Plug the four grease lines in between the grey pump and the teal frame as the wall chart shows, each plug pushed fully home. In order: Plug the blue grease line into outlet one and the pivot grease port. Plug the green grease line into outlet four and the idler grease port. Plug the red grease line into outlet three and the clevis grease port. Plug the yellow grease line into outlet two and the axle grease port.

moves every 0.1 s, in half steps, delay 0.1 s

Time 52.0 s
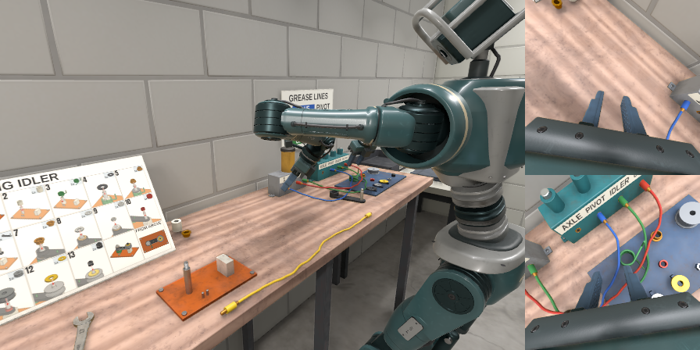C517 R601587568483585550595501532038e682515550 L517585486443581515524500597030e507520422

R473496410498522499500 L453492397498472499500
R472498408498522499500 L453496397498472499500
R472498408498522499500 L453498397498472499500
R472500410498522499500e410502485 L453498397499474502500
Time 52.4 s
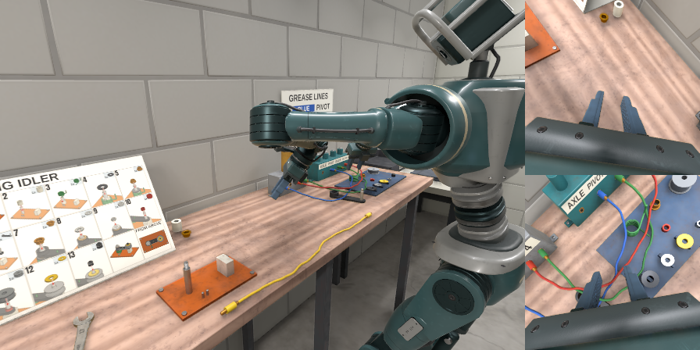C517 R595586549491585552599500516038e667515550 L507584464442581503505499600030e505520401

R471502407498524499500e405504478 L453498397499474502500
R470502409500524500500e405510471 L452498398500472500500
R470504409499522502500 L452500398498472499500
R472506410497522501500 L452502398498474499500
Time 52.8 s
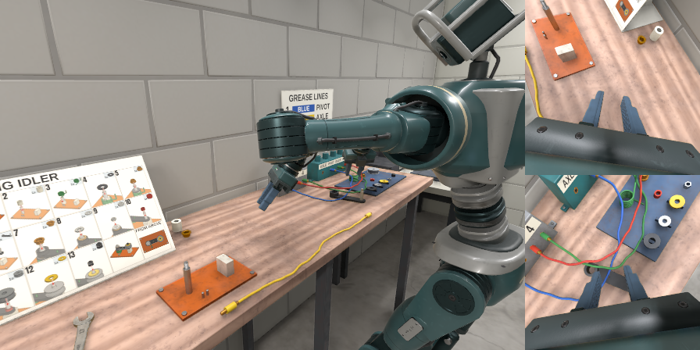C517 R589586529500585552600500499038e647516546 L497584442442581492484499599030e509523378

R472506410498522499500 L451504398499474502500
R468508408500522500500e414520447 L451506398499472502500
R467510410500522500500e415498436 L452506400500472500500
R469514410498522499500e423496433 L451510402500474500500
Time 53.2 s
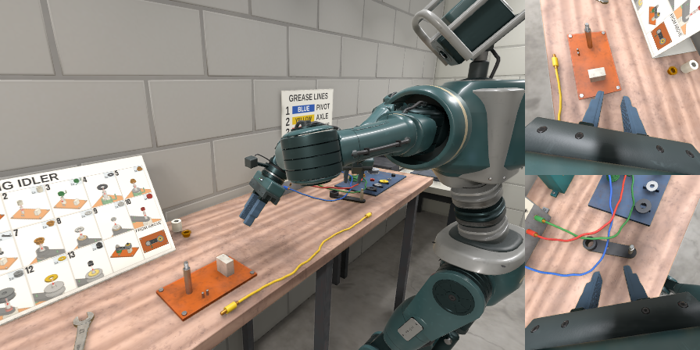C517 R582588509509586551598500482038e628521536 L486585420445581480465500594030e520526359

R469518410498522499500e432516433 L451514402500474500500
R471524416497522501500e441532437 L451518407500474500500
R473530430499520502500e456536442 L452524418499474502500e523508480
R478534448499518502500 L462528436497478501500e511508490
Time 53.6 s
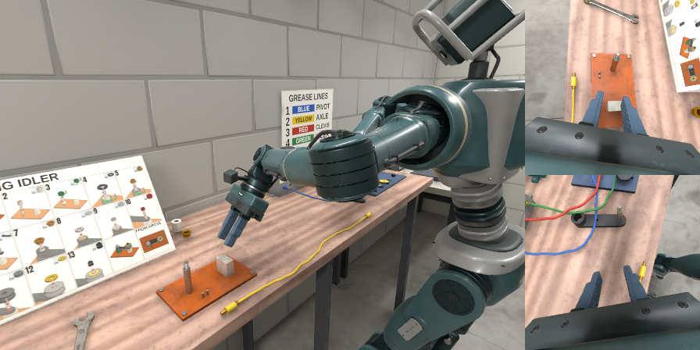C517 R576592490517586547594500466038e613523522 L475588400451581470447500585030e529528349

R486528469500514500500 L475524460500484500500
R494518489500508500500 L486514478500490500500
R499508497
hold
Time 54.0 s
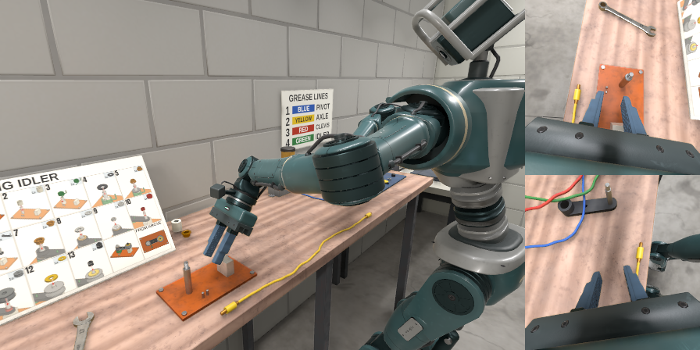C517 R573597484521586546591500458038e608529514 L470592392454581464438500579030e531529347

hold
hold
B497498501
B490491504
B480483508
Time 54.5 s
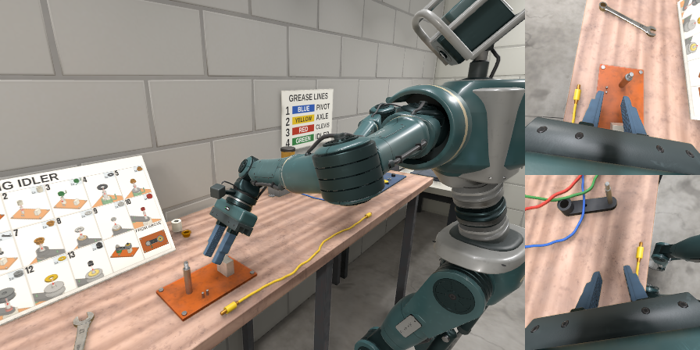C517 R573598484521586546591500458038e608529514 L471592392454581464439500579030e531529347

B474477510
B473476510
B478480508
B487489505
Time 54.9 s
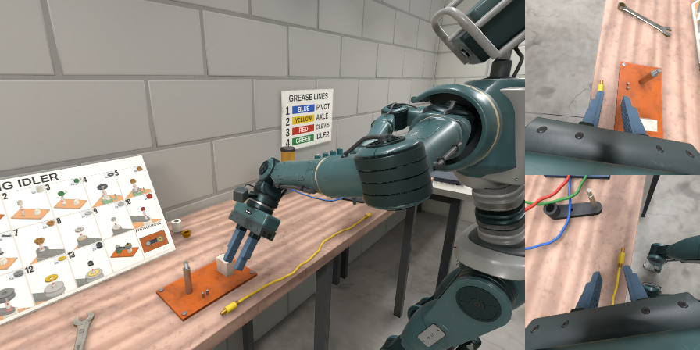C517 R585597480520586547592500461038e619529511 L485592385455581463436500577030e546529342

hold
hold
hold
hold
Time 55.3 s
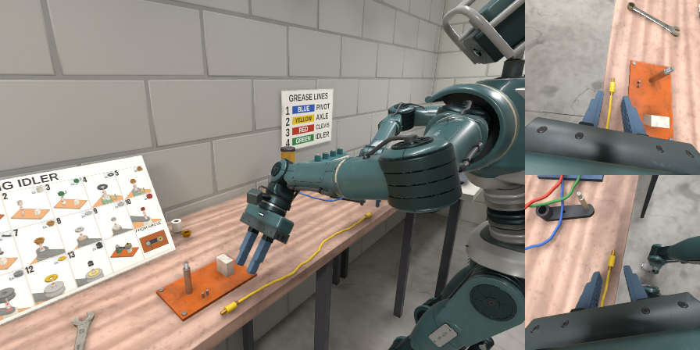C517 R589597478519586547592500462038e623529509 L489592382455581463436500577030e551529340

hold
hold
L498502499
R501506503 L498508499
